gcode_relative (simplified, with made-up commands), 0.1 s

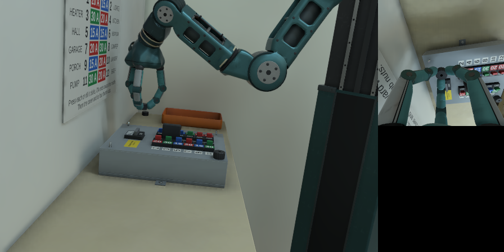R 408 -303 127, 0 0 -100, -20 98 0, 18, tips 0 -17 152, 16 9 152, -15 9 151. Base. Camera 901 513 300, -61 -76 -23, -79 60 10

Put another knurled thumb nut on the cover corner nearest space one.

G91 G1 X19.2 Y16.2 Z-0.3 A0.0 B0.0 C0.0 S3.4
